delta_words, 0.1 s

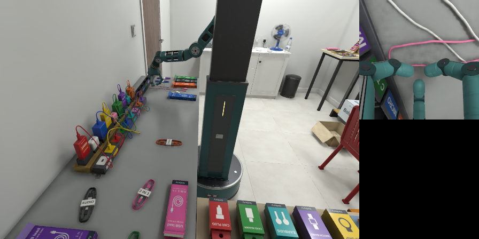R -188 553 1398, 0 100 0, 71 0 -70, 19, tips 0 -18 137, 15 9 137, -16 9 136. Base. Camera 580, 1 53 85, 100 -1 0

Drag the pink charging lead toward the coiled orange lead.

R right 1 tipaway 0 open 1t500500500i500499500m500500500 B500500500
